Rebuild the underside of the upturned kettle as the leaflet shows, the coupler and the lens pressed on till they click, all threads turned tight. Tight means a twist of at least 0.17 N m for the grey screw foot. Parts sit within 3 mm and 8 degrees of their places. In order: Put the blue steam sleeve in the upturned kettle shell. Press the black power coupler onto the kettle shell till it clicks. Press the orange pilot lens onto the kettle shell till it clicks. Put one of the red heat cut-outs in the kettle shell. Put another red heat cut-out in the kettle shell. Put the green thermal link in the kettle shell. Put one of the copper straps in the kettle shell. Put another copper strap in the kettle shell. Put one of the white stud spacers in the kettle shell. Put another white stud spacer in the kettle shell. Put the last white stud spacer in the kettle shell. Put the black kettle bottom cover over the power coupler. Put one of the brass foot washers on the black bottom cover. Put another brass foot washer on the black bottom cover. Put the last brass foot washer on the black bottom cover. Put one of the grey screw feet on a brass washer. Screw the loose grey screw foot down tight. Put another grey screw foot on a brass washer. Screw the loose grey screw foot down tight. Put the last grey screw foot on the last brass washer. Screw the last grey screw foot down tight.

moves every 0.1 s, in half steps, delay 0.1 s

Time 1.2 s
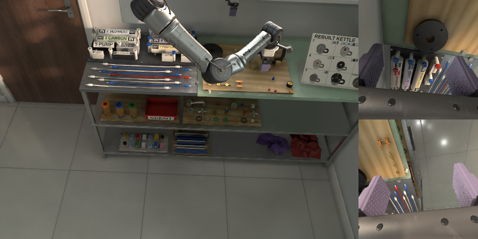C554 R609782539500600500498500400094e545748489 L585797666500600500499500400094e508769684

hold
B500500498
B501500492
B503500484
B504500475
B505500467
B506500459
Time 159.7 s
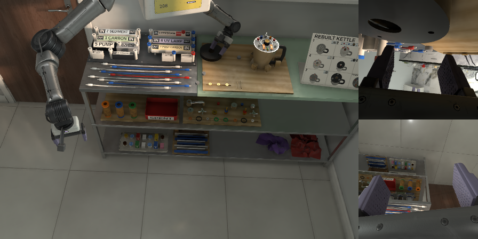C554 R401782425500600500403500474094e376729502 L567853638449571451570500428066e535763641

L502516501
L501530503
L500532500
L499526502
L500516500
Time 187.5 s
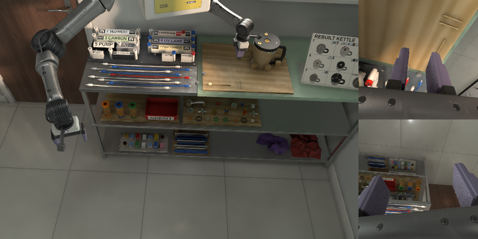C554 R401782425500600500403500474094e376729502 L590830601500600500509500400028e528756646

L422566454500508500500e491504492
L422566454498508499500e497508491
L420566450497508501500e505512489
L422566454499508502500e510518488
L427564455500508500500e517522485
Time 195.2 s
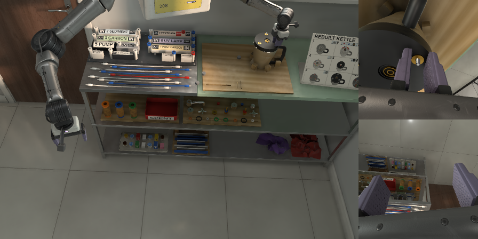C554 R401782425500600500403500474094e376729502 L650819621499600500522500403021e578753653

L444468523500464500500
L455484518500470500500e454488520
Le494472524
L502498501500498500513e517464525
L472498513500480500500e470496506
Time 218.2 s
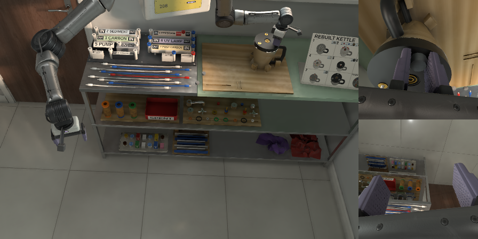C554 R401782425500600500403500474094e376729502 L651820621500600500444500417023e569777624

L500500500502618501500
L500500500500618500500
L499498502500616500500e518450564
L500498500500616500500
L500500500500618500500
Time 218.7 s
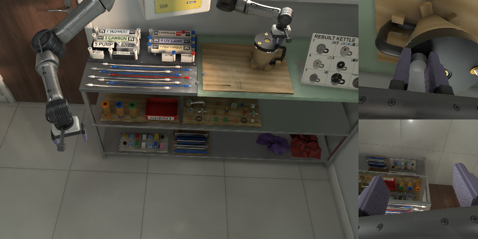C554 R401782425500600500403500474094e376729502 L650820621500600500400500507023e572765642

L502500501500618500500e529444550
L500498500500616500500
L500498500500616500500e533446538
L502498501500618500500
L500498500500616500500
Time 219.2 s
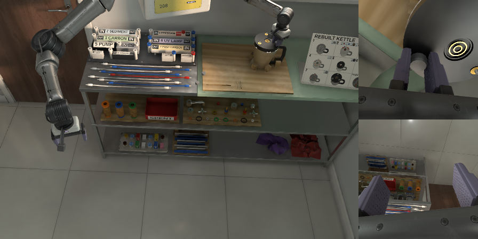C554 R401782425500600500403500474094e376729502 L650820621500600500466500594023e581748656

L500498500502612501500e539446525
L500498500502594501500
L500498500500570500510
L500498500500540500507
hold
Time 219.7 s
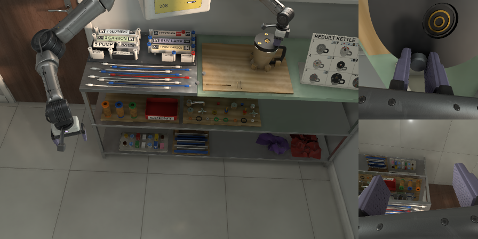C554 R401782425500600500403500474094e376729502 L650820621500600500536500593023e588739660

hold
L502500501500492500500
L502500501500452500500e479528491
L500500500500410500500
L498502499500386500500
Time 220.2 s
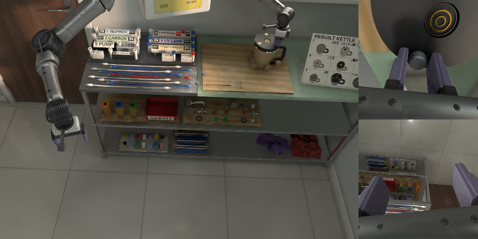C554 R401782425500600500403500474094e376729502 L651820621500600500518500598030e588739660

L500502500500382500500e462558470
L500500500500382500500
L498500499500382500500e464560460
L500500500503382499500
L500502500502382501500e471558450
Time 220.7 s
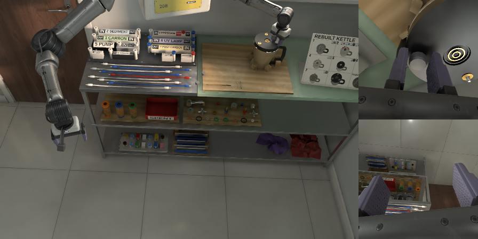C554 R401782425500600500403500474094e376729502 L650820621500600500423500564030e578754653

L500500500500384500500
L500500500500384500500
L500500500501382498500e479552436
L501502498500382500500
L499502497500382500500
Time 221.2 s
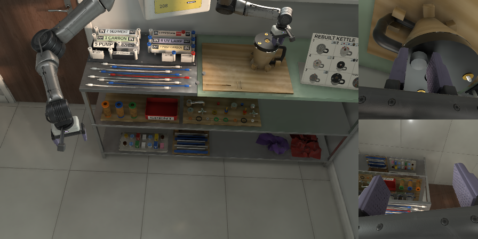C554 R401782425500600500403500474094e376729502 L650820621500600500406500466030e571768639

L500500500502384501500e493544426
L502500501502382501500
L501500498500382500500
L500500500501382498500
L500500500501384498500
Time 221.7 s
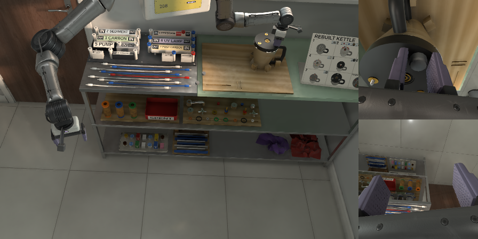C554 R401782425500600500403500474094e376729502 L651820621500600500483500401030e569779620

L500500500500384500500e515524412
L502500501502382501500
L500500500502382501500
L500500500500384500500
L500500500500384500500
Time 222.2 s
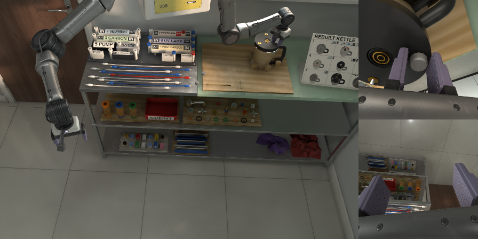C554 R401782425500600500403500474094e376729502 L650820621500600500577500436030e573784598

L501500498502386501500
L501500498502406501500
L500500500501430498490
L499500502501462498500
hold
